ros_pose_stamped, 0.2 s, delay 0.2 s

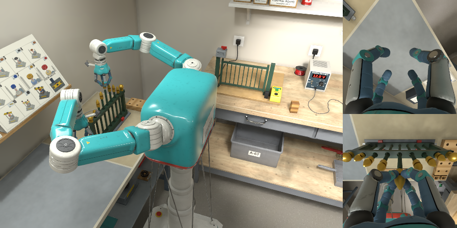R 492 -123 329, 1 0 -100, -71 -70 -1, 10, tips 0 -12 122, 12 0 122, 0 12 122, -12 0 122. L 367 278 299, -1 0 -100, -100 -7 1, 50, tips 0 32 123, 32 0 123, 0 -32 123, -32 0 123. Base. Camera -338 1038 1132, 29 -75 -59, -94 -35 -1
right_pose: {position: {x: 0.4917, y: -0.1232, z: 0.3290}, orientation: {x: -0.923, y: 0.385, z: -0.006, w: 0.001}}
right_gripper: {position: 0.0102}
right_thumb: {thumb_x: 0.0000, thumb_y: -0.0117, thumb_z: 0.1218}
right_index: {index_x: 0.0116, index_y: 0.0000, index_z: 0.1224}
right_middle: {middle_x: 0.0000, middle_y: 0.0119, middle_z: 0.1223}
right_ring: {ring_x: -0.0121, ring_y: 0.0000, ring_z: 0.1222}
left_pose: {position: {x: 0.3672, y: 0.2785, z: 0.2994}, orientation: {x: 0.730, y: -0.683, z: -0.004, w: 0.001}}
left_gripper: {position: 0.0502}
left_thumb: {thumb_x: 0.0000, thumb_y: 0.0316, thumb_z: 0.1234}
left_index: {index_x: 0.0316, index_y: 0.0000, index_z: 0.1231}
left_middle: {middle_x: 0.0000, middle_y: -0.0320, middle_z: 0.1231}
left_ring: {ring_x: -0.0316, ring_y: 0.0000, ring_z: 0.1232}
base: {forward: 0.0000, left: 0.0000, turn_left: 0.000}

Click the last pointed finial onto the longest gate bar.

right_pose: {position: {x: 0.4919, y: -0.1231, z: 0.3003}, orientation: {x: -0.923, y: 0.385, z: -0.006, w: 0.001}}
right_gripper: {position: 0.0000}
right_thumb: {thumb_x: 0.0000, thumb_y: 0.0231, thumb_z: 0.0869}
right_index: {index_x: -0.0323, index_y: 0.0000, index_z: 0.0655}
right_middle: {middle_x: 0.0000, middle_y: -0.0310, middle_z: 0.0664}
right_ring: {ring_x: 0.0319, ring_y: 0.0000, ring_z: 0.0662}
left_pose: {position: {x: 0.3673, y: 0.2784, z: 0.2993}, orientation: {x: 0.730, y: -0.683, z: -0.004, w: 0.001}}
left_gripper: {position: 0.0507}
left_thumb: {thumb_x: 0.0000, thumb_y: 0.0318, thumb_z: 0.1234}
left_index: {index_x: 0.0325, index_y: 0.0000, index_z: 0.1227}
left_middle: {middle_x: 0.0000, middle_y: -0.0324, middle_z: 0.1233}
left_ring: {ring_x: -0.0324, ring_y: 0.0000, ring_z: 0.1232}
base: {forward: 0.0001, left: 0.0000, turn_left: 0.000}
